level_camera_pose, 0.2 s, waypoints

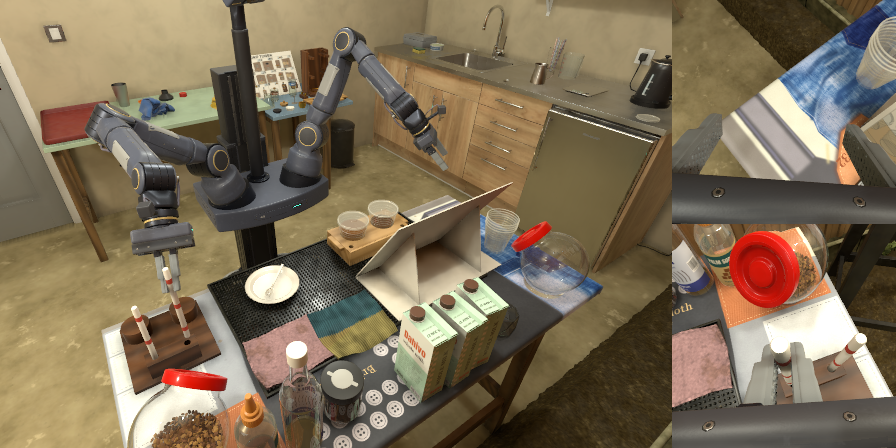R -329 552 563, 20 73 -65, -96 0 -29, 11. L 366 575 1196, 65 74 -14, -21 0 -98, 104. Base. Camera 782, 0 58 82, 100 0 0
R418638391520573435404500471011 L592644549565574486479500402104 B500500500

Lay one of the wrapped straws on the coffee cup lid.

R423629395523573436406500467008 L592644549565575486479500402104
